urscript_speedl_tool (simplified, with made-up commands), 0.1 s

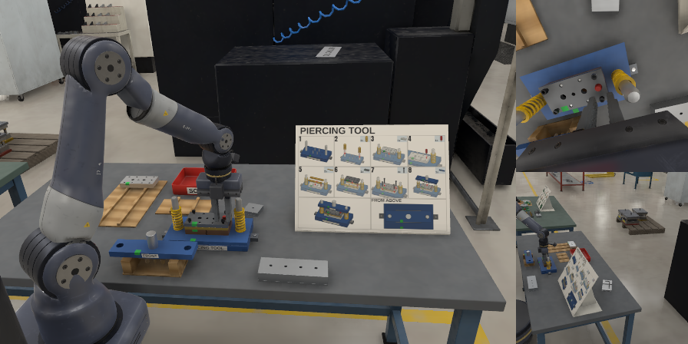R -118 565 915, 0 100 0, 99 0 -12, 20. Base. Camera 650, -2 43 90, 100 4 0

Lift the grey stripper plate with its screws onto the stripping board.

speedl(in_tool([0.002, -0.002, 0.005, 0.00, 0.00, 0.00]), a=5)
rq_move(208)
set_base([0.000, 0.000, 0.00])
